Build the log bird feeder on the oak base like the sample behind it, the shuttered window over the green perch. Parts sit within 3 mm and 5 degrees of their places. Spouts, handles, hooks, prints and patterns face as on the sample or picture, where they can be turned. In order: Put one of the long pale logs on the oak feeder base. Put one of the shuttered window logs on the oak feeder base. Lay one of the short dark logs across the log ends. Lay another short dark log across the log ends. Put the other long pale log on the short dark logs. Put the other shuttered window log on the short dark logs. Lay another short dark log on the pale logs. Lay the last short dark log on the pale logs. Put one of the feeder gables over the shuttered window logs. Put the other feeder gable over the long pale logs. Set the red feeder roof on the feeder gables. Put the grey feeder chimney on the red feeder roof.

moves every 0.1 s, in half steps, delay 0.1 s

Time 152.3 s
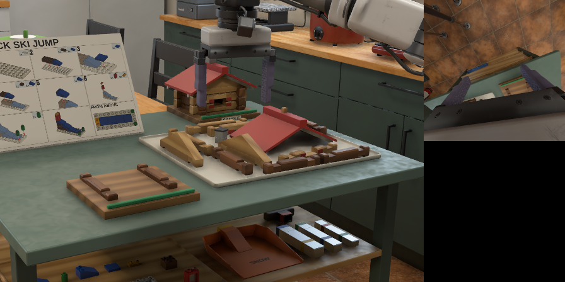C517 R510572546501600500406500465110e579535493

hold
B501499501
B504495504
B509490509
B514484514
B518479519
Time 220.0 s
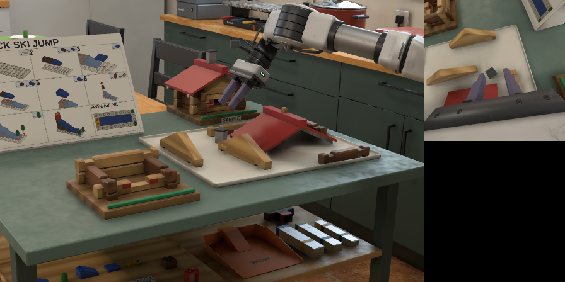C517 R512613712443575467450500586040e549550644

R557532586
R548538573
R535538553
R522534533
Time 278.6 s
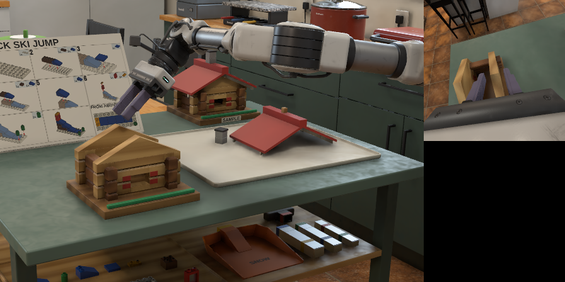C517 R452598624438570465452501588040e539550571

R580494572500538500500
R585500575500540500500
R585502578500542500500
R585500578500542500500
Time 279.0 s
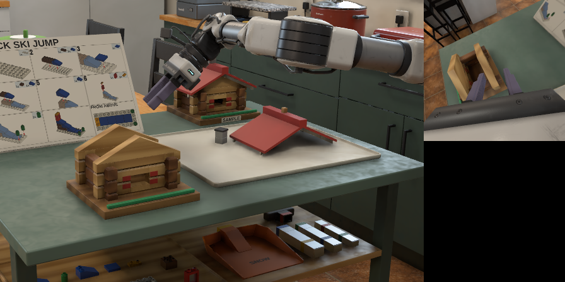C517 R467595638431570482475501597040e541547565

R587500576501540498500e504490493
R588502577501540498500
R588502577498542499500
R587502579500542500500
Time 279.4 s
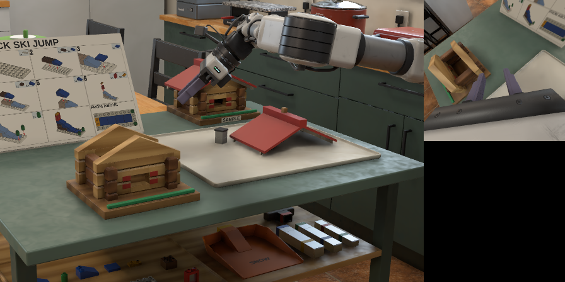C517 R484595654429570502504500600040e542545564

R588500577500540500500
R588500577501540498500
R591500577501542498500e494494520
R591502577501542498500e493496526
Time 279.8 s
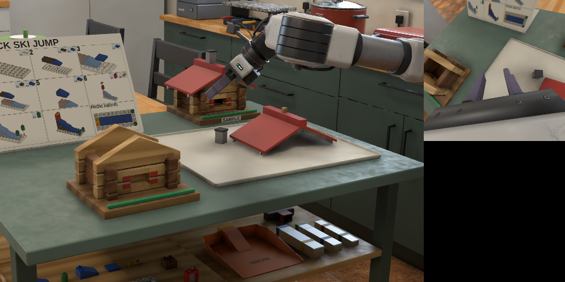C517 R502595669432570522532501595040e541546567

R591504577500540500500
R591508577500540500500
R591514577500542500500
R592520575500542500500
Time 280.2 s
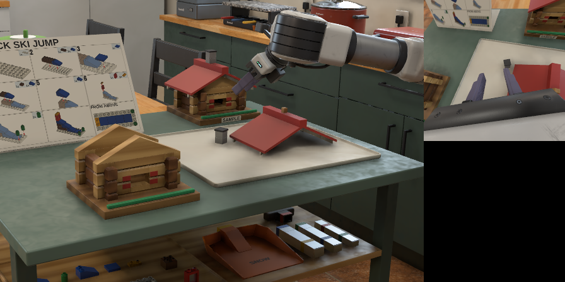C517 R521596685442570541558501582040e539546573

R593528573501540498500e488514552
R590534571501540498500e488520552
R577536561500534500500e489524550
R563534550500528500500e492522542
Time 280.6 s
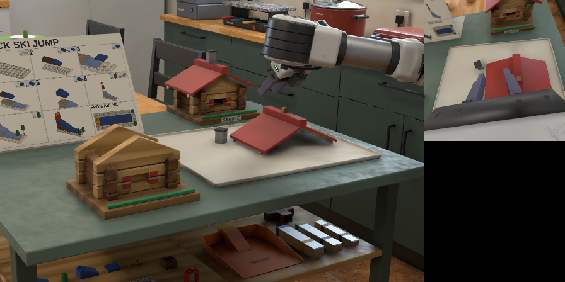C517 R539601700456570555578500562040e536549583

R541530533500518500500e495518530
R520522517500510500500
R507512504
R502506501
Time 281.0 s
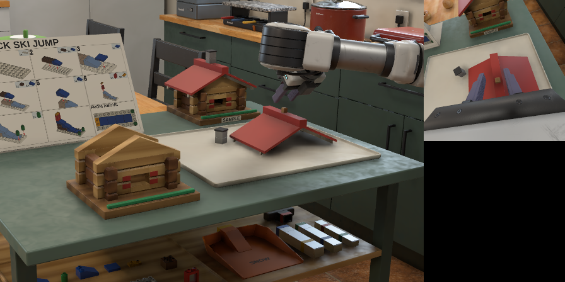C517 R548607708464570561586501550040e535553590

hold
hold
hold
R498506499
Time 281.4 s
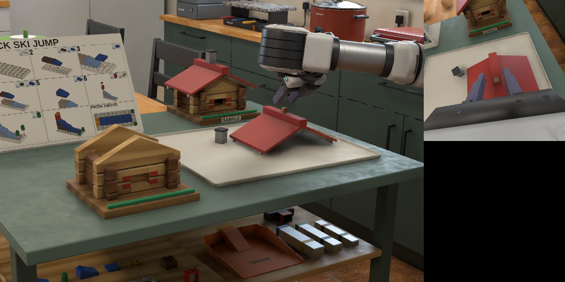C517 R549608708464570561586501550040e535554590

R498514499
R500524500
R500532500
R500536500
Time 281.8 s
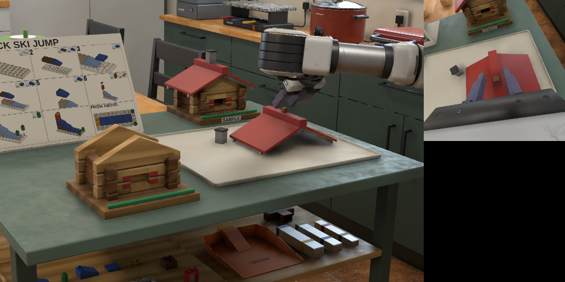C517 R549612708464570561586501550040e535556590

R500534500
R500528500
R500520500
hold
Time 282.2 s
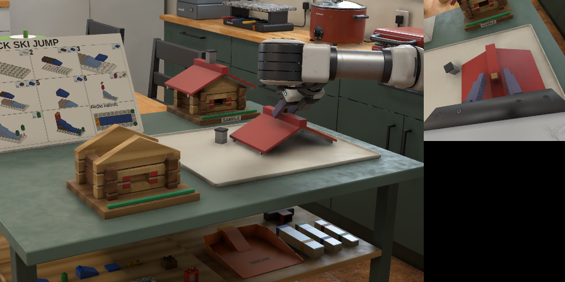C517 R549618708464570561586500550040e534561591

hold
R502500501
R502500501500502500460
hold
R498500499
